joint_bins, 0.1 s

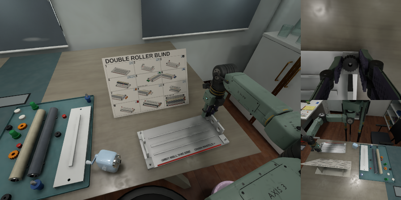R joints 73 91 -92 88 -88 88 -5, 722 -274 780, 0 0 -100, 35 -94 0, 29. Torso joints 614. Base. Head 2 45. Camera 237 2 1346, 71 2 -70, 3 -100 0

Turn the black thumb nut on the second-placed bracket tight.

128 128 128 128 128 128 82 61 128 128 128 128 128 128
